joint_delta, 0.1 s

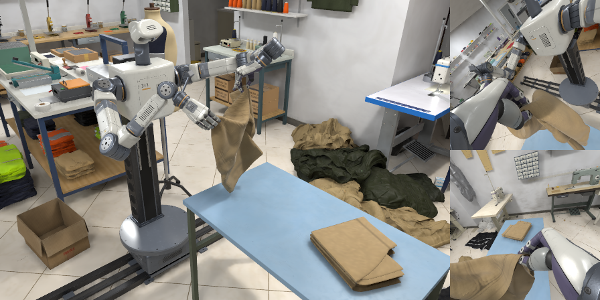R joints 63 20 -36 106 -136 84 -98, 609 1 1168, 13 72 -68, 98 -18 0, 0, tips 17 39 126, 22 53 126, 4 48 125, -13 47 122, -28 49 110. L joints 107 39 -82 62 143 -113 -81, 523 219 1231, -8 -12 -99, 57 81 -14, 0, tips 16 -33 123, 21 -47 125, 3 -44 124, -12 -47 122, -28 -88 110. Torso joints 700. Base. Camera 1645 -830 1725, -68 57 -46, 65 76 0

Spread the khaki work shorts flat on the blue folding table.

R587494483468533594473500t504541479i496477489m501491495r500501500 L498506498501495502498500t503470486i497518491m502506496r500499500l500499500
